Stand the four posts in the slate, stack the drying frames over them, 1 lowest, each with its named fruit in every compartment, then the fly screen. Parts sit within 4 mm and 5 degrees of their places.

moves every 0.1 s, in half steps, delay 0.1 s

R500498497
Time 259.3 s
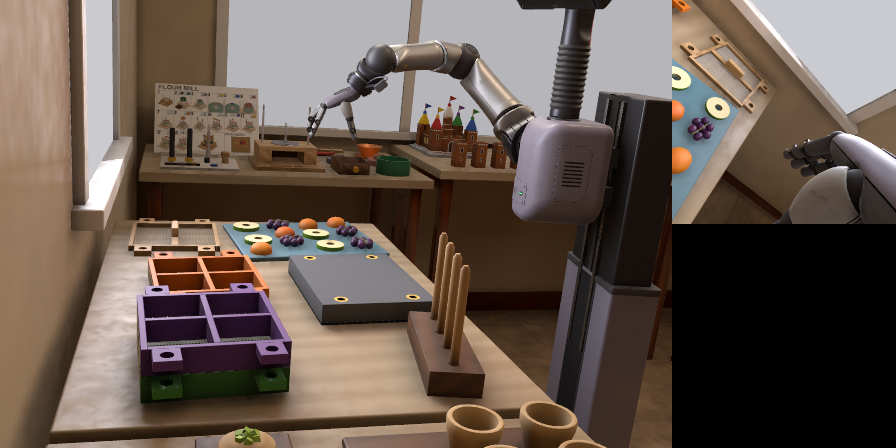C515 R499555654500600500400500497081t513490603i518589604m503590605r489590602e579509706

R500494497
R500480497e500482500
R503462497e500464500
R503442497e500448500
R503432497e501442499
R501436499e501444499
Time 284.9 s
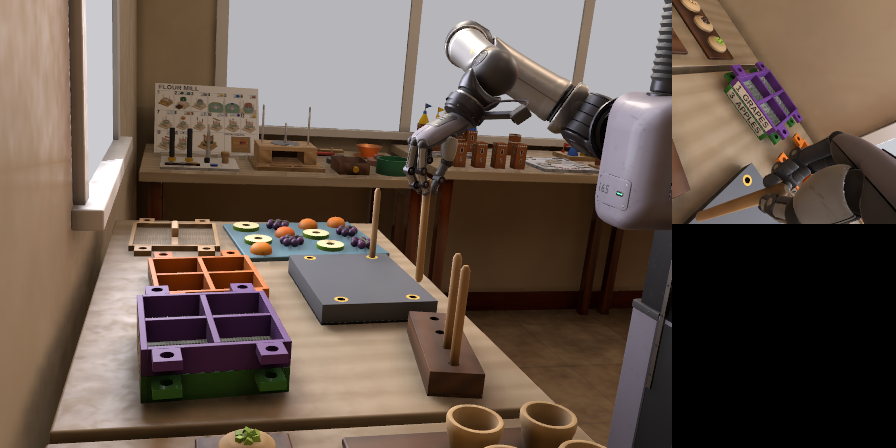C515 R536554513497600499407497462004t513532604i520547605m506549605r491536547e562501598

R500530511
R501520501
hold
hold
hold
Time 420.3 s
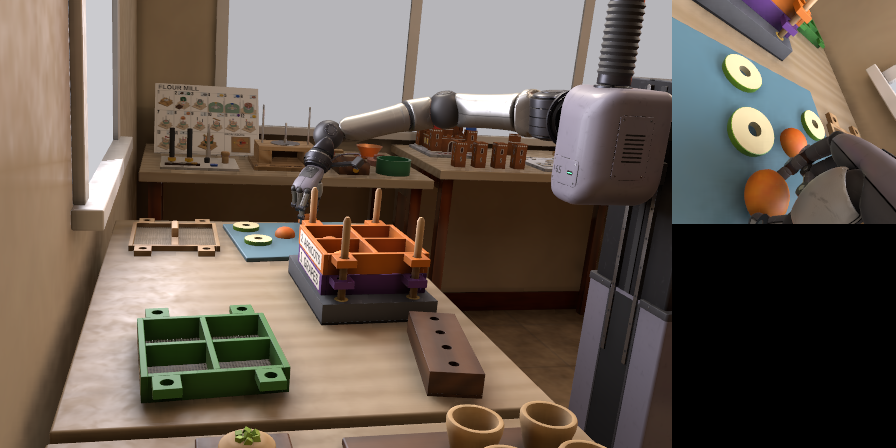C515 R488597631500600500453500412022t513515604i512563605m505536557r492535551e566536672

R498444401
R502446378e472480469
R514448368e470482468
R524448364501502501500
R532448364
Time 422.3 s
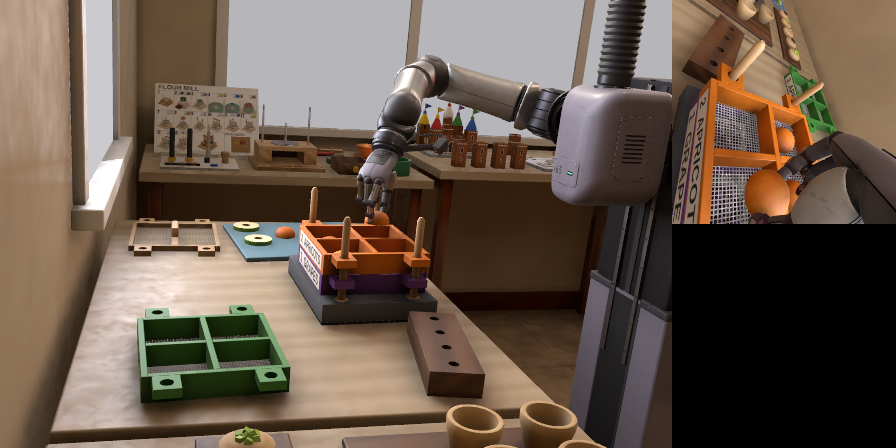C515 R521576549500600500451501413022t512515604i512563605m505536557r492535551e549518640

hold
hold
hold
R501504499
R501512499
R503524500
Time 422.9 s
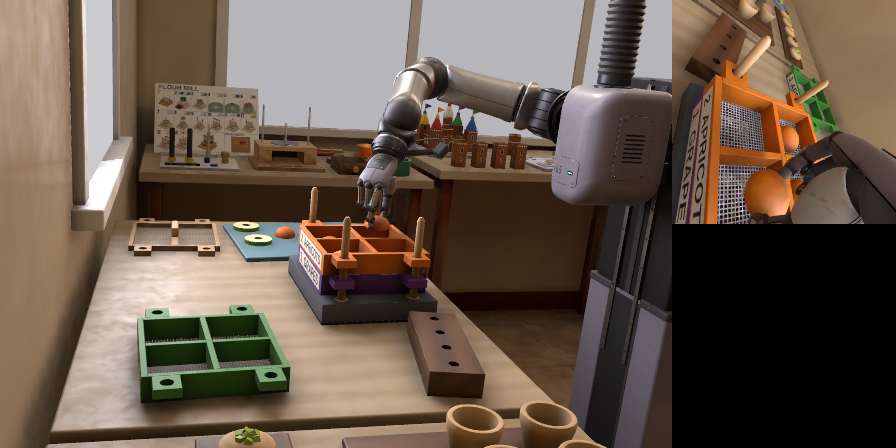C515 R521578549500600500451501413022t512515604i512563605m505536557r492535551e549519640

R501534501
R501540501
R503538500
R503530500
R503520500t501503500i500496500
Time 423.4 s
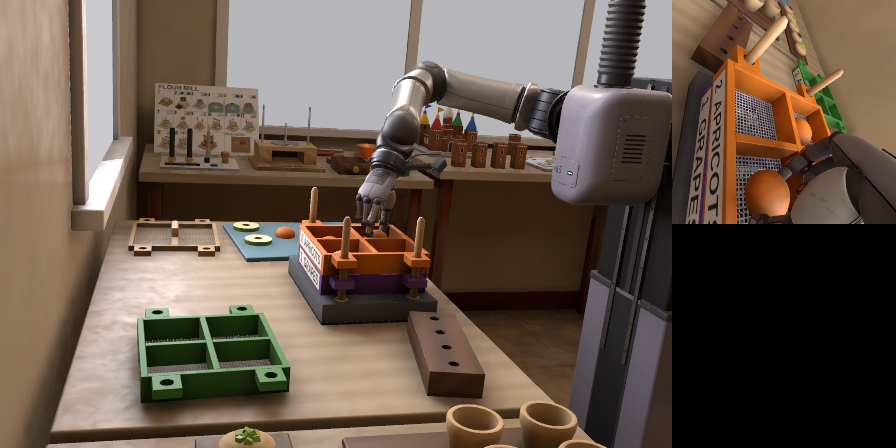C515 R521585549501600500451501413022t512515604i512563605m505536557r492535551e548521640

Rt500501500i500499500
Rt500499500i500501500
Rt500498500i500502500
Rt500497500i500503500
Rt500496500i500504500
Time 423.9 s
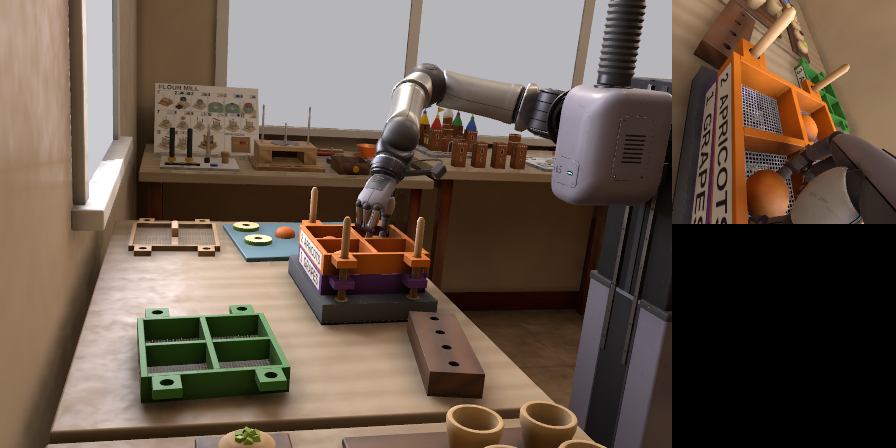C515 R521587549500600500451501413025t513513604i512565605m505536557r492535551e548522640

Rt500496500i500504500m500500502r500499502
Ri500503500m500500504r500499503
Rt500498500m500500504r500499504
hold
Rm500500502r500500502
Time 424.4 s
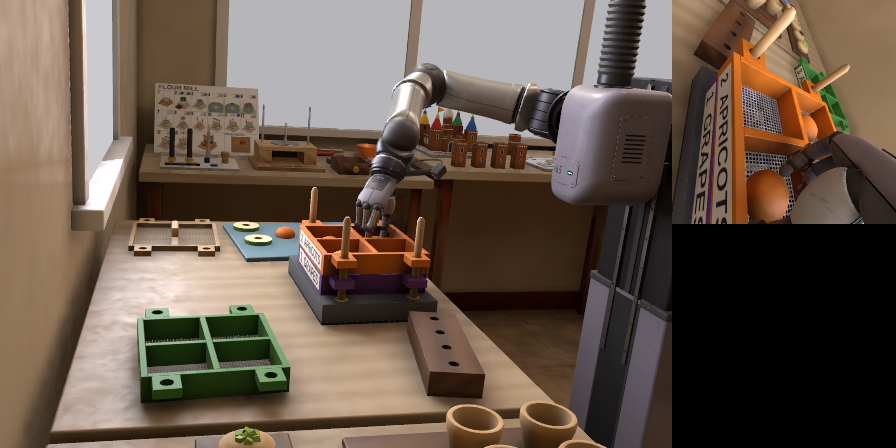C515 R521587549500600500451501413032t512509604i512569605m505536562r492534555e548522640

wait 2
R501492499
R501480499
R501456499e504488507
R501430499
R498404504
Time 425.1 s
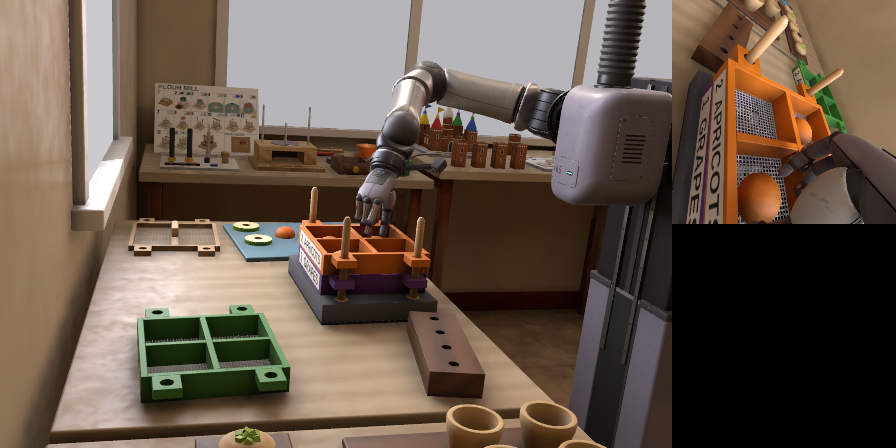C515 R521579549500600500451500413032t512509604i512569605m505536562r492534555e549520641

R494386511t500497500i500504500
R485382522501502501500e519456523
R474388537e520468531
R461422558500504500500e520488542
R449458574500506500500e519504550
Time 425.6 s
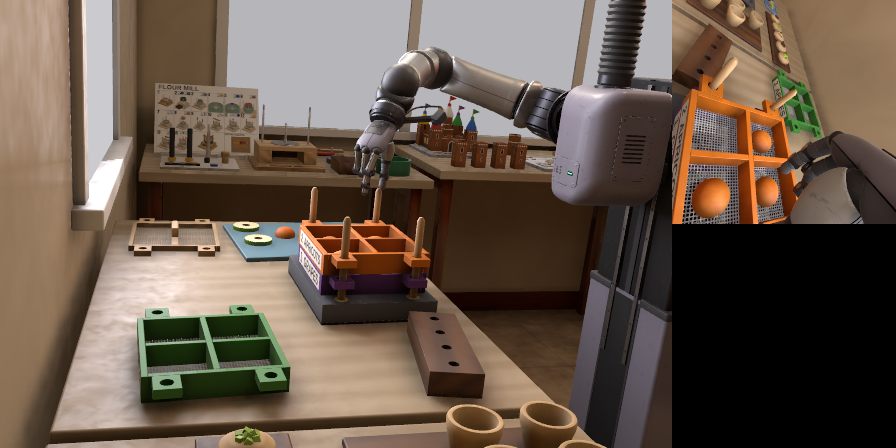C515 R517559555500600501450500413036t512506604i512573605m505536562r492534555e552513646

R438504589500506500500e518522554
R434536596500508500500e516536556
R431556599
R432564601500508500500
R432568601
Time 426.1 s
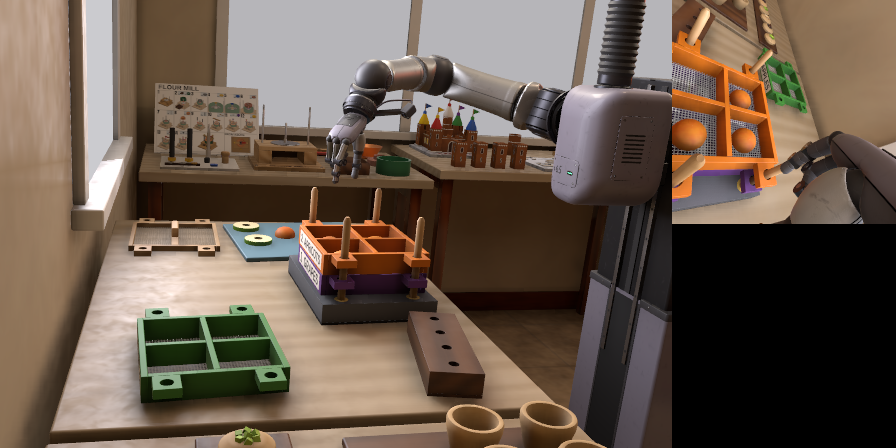C515 R503565574500600500446500416036t512506604i512573605m505536562r492534555e556519656

R432568601501508501500
R431568599501508501500
R431568599501508501500e506544519
R431566599500506500500
R432566598500506500500
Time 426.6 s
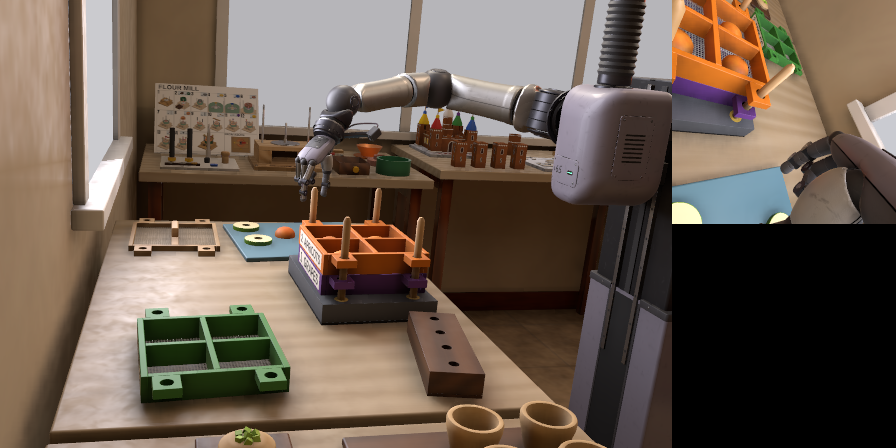C515 R489579595500600500442500419036t512506604i512573605m505536562r492534555e558527661

R437564594500506500500
R444560584501506501500
R458548563501506501500
R471534543
R486518521
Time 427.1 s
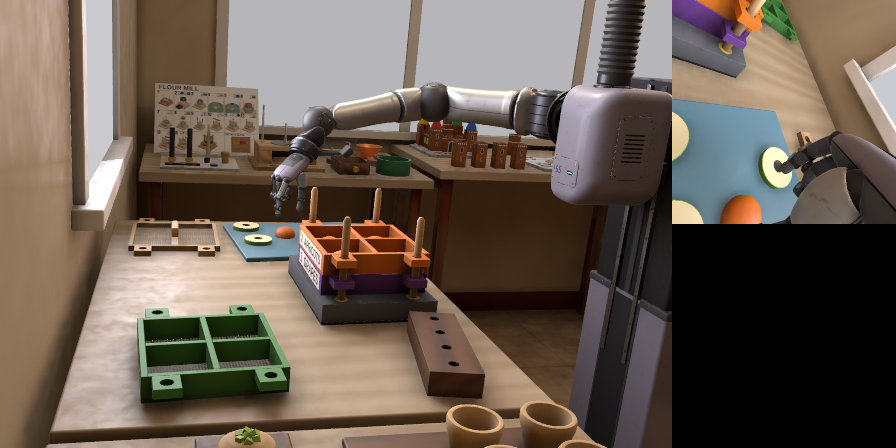C515 R478591611500600500439500421036t512506604i512573605m505536562r492534555e557533660

hold
hold
R501498499
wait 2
R501504499
R501512499
R501526499
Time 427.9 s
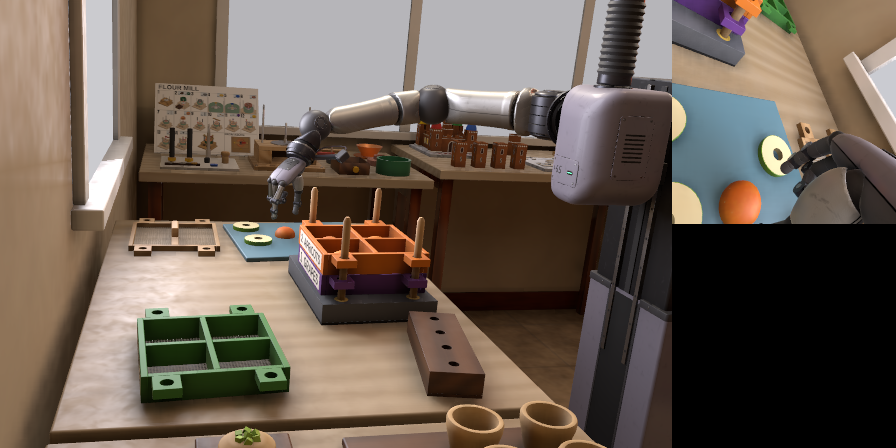C515 R477592612500600500439500421036t512506604i512573605m505536562r492534555e556534660

R501538499
R501544499
R503542497t500505500i500495500
R502530496t500506500
R503520497i500495500
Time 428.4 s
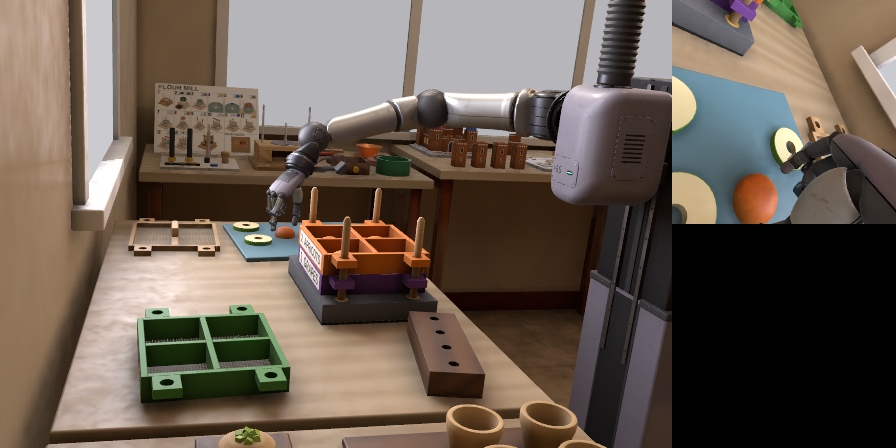C515 R477601612500600500439500421031t512509604i512570605m505536562r492534555e556538658

R501510499t500505500i500495500
Ri500495500
Rt500503500i500495500
Rt500504500i500495500
Rt500502500i501497500
Rt500504500i501496500m500500498r500500498
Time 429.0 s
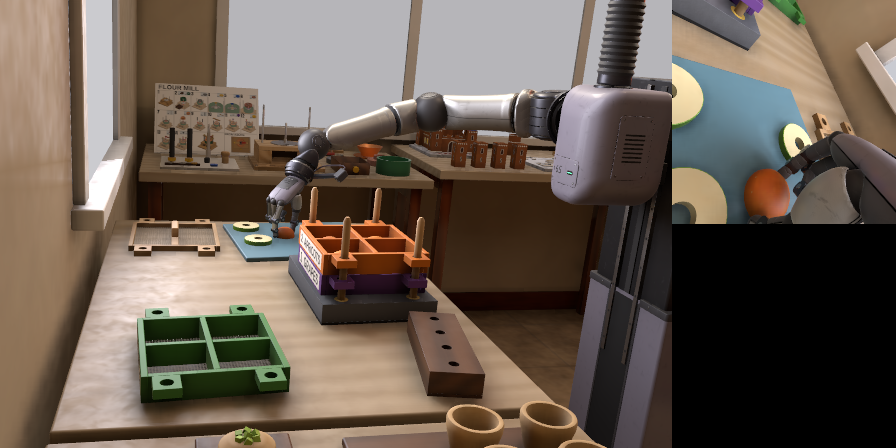C515 R477602612500600500439500421024t512514604i512564605m505536562r492534555e556538658

Rt500506499i501494499m500500497
Rr500500497
R501494499m500500497
R501488499t501505500r500500498
R507476490m500500498r500501498
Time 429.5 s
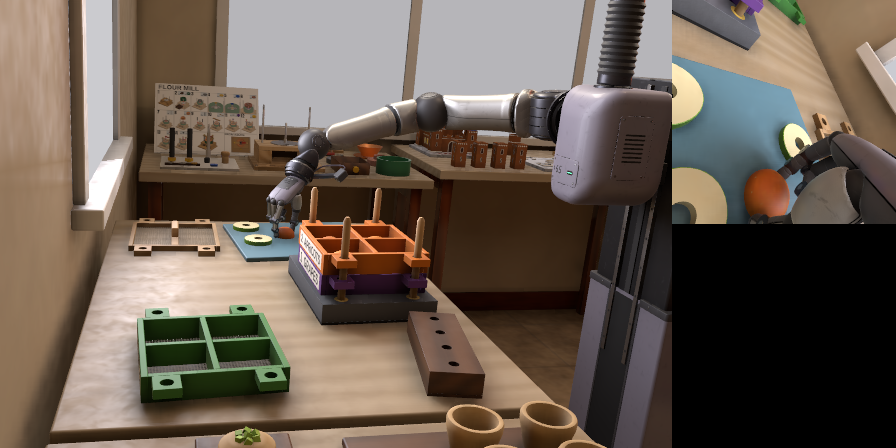C515 R477602612500600500439500421023t512514604i513563605m505536559r492534552e556538658

R515464478500498500500e508488512
R529452454
R542444431500496500500
R553440410500496500500
R561438401500494500500
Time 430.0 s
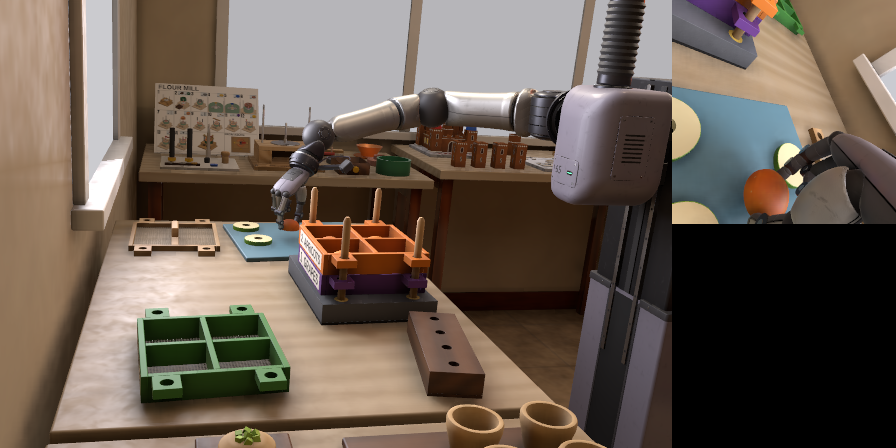C515 R481594605500600500440500420023t513515605i513563605m505536557r492535551e556533660

R564438395e493464490
R565440394500494500500
R565440391500494500500
R565442391500494500500
R567446389499494499500
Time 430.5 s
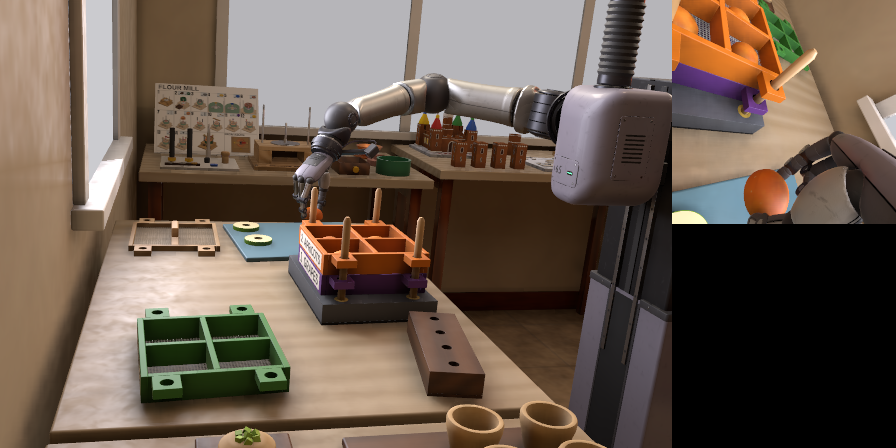C515 R494582583500600501443500418022t513515605i513563605m505536557r492535551e555525656

R568452388499494499500e483468458
R570464387500494500500e479476448
R570474384500494500500
R571484383500494500500
R571492383500494500500
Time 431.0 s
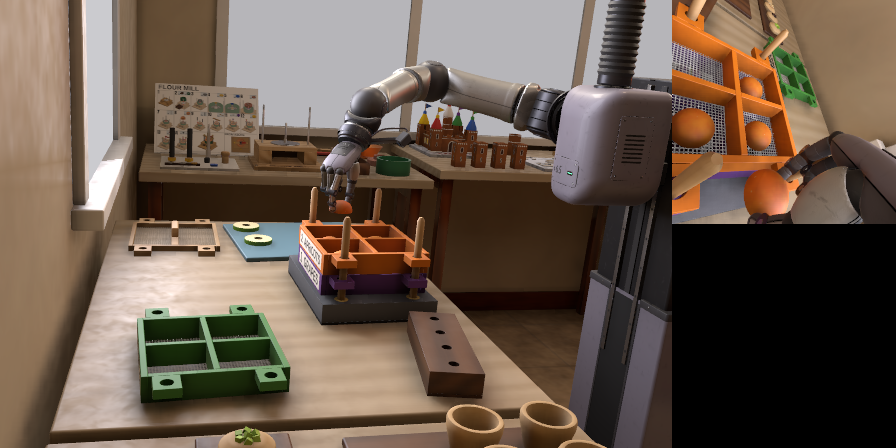C515 R507574561500600500446500416022t513515605i513563605m505536557r492535551e551519645

R573500381500494500500e481484417
R571502383499494501500e482490410
R568506388e485498410
R561510401499494499500
R548514423
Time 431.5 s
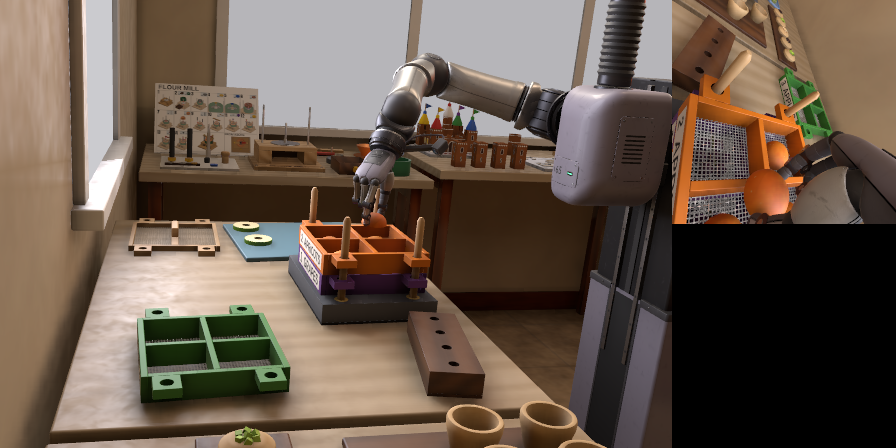C515 R521575537500600500449500414022t513515605i513563605m505536557r492535551e547516628

R532514449
R518512472
hold
R504502496499500501500
hold
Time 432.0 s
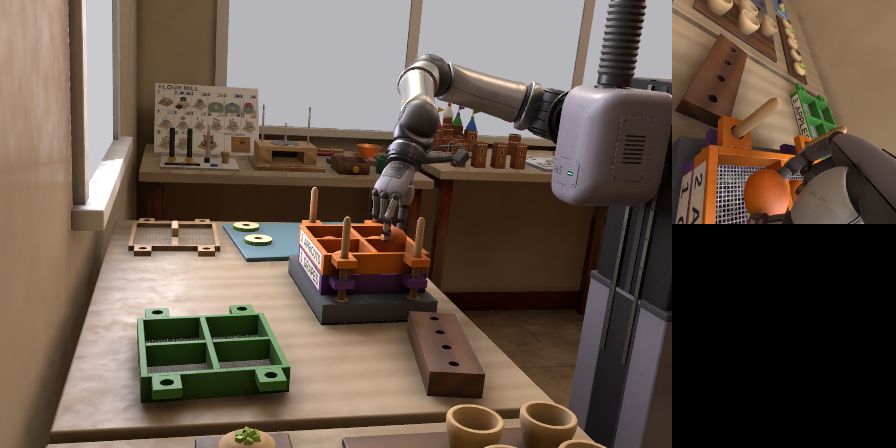C515 R526577529501600500451500413022t513515605i513563605m505536557r492535551e547517622

hold
hold
R501502501
R501506501501500501500
R503520503
R503530503
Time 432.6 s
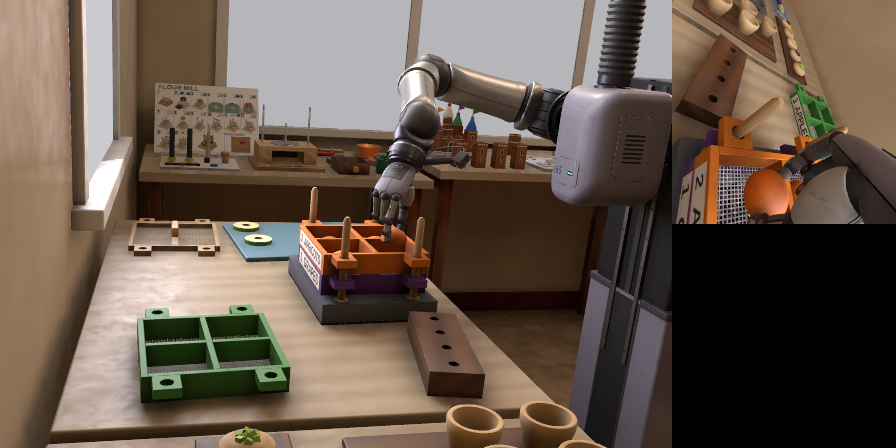C515 R526578529500600500451500413022t513515605i513563605m505536557r492535551e547517622

R503540500
R503542500
R501534499
R501524499t500504500i500497500m500501499
Rt500501500i500499500m500500499
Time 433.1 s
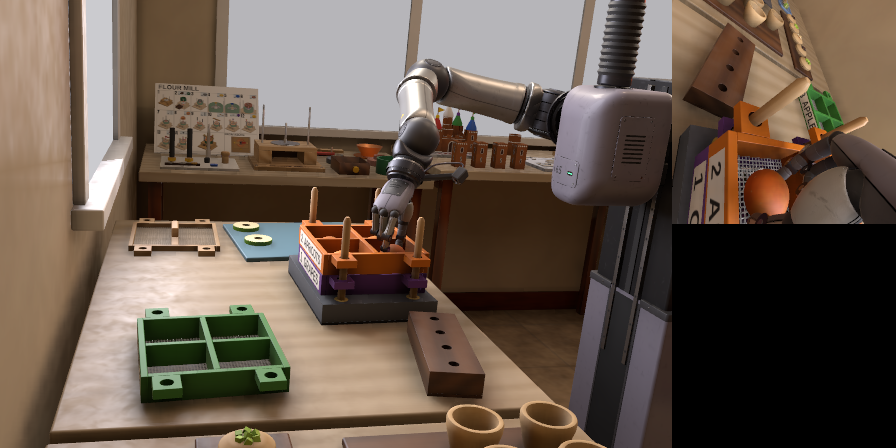C515 R526586529500600500451500413023t513515605i512563605m505536557r492535551e546520621

Rt500499500i500501500m500499500
R501500501t500498500i500502500m500499501
Rt500496500i500503500
Rt500495500i500504500
Rt500495500i500504500m500501502r500499502
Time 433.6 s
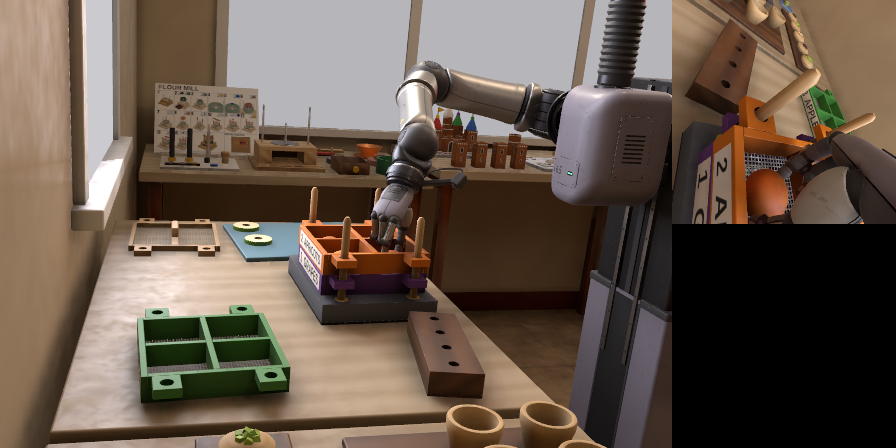C515 R526587529500600500451500413026t513512605i512566605m505536557r492535551e546520621

R501498499i500503500m500501503r500499503
Rt500499500i500502500m500501504r500499504
Rm500500503
Rr500500502
hold
